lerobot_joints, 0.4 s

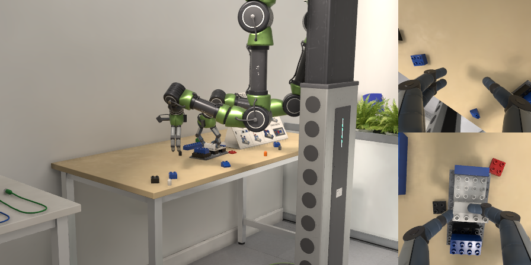R joints -35 7 92 -22 -66 -163, 500 3 834, 2 -20 -98, -96 -28 3, 39, tips 0 -26 143, 12 13 137, -12 47 146. L joints 27 -8 118 39 -97 113, 409 310 884, 0 0 -100, 64 -76 0, 66, tips 0 42 146, 12 -41 147, -12 -41 147. Torso joints 662. Base. Camera -1077 1775 1310, 67 -72 -17, -73 -68 0
{"right_j1.pos": -35.3, "right_j2.pos": 7.3, "right_j3.pos": 92.0, "right_j4.pos": -21.7, "right_j5.pos": -66.3, "right_j6.pos": -162.6, "right_grip.pos": 31, "right_thumb_x.pos": 0.0, "right_thumb_y.pos": -26.5, "right_thumb_z.pos": 143.0, "right_index_x.pos": 11.5, "right_index_y.pos": 13.3, "right_index_z.pos": 137.5, "right_middle_x.pos": -11.5, "right_middle_y.pos": 46.5, "right_middle_z.pos": 146.4, "left_j1.pos": 26.7, "left_j2.pos": -8.1, "left_j3.pos": 117.7, "left_j4.pos": 39.0, "left_j5.pos": -96.6, "left_j6.pos": 112.6, "left_grip.pos": 52, "left_thumb_x.pos": 0.0, "left_thumb_y.pos": 42.1, "left_thumb_z.pos": 145.6, "left_index_x.pos": 11.5, "left_index_y.pos": -40.6, "left_index_z.pos": 146.8, "left_middle_x.pos": -11.5, "left_middle_y.pos": -40.7, "left_middle_z.pos": 146.7, "t1.pos": 661.7, "forward.pos": 0.0, "left.pos": 0.0, "turn_left.pos": 0.0}

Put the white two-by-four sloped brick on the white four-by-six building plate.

{"right_j1.pos": -35.9, "right_j2.pos": 5.9, "right_j3.pos": 91.6, "right_j4.pos": -23.7, "right_j5.pos": -63.9, "right_j6.pos": -160.8, "right_grip.pos": 20, "right_thumb_x.pos": 0.0, "right_thumb_y.pos": -4.4, "right_thumb_z.pos": 135.9, "right_index_x.pos": 11.5, "right_index_y.pos": 13.2, "right_index_z.pos": 141.8, "right_middle_x.pos": -11.5, "right_middle_y.pos": 8.8, "right_middle_z.pos": 139.6, "left_j1.pos": 26.6, "left_j2.pos": -7.9, "left_j3.pos": 117.8, "left_j4.pos": 39.0, "left_j5.pos": -96.9, "left_j6.pos": 112.9, "left_grip.pos": 52, "left_thumb_x.pos": 0.0, "left_thumb_y.pos": 42.4, "left_thumb_z.pos": 145.7, "left_index_x.pos": 11.5, "left_index_y.pos": -40.5, "left_index_z.pos": 146.5, "left_middle_x.pos": -11.5, "left_middle_y.pos": -40.6, "left_middle_z.pos": 146.4, "t1.pos": 659.7, "forward.pos": 0.0, "left.pos": 0.1, "turn_left.pos": 0.0}
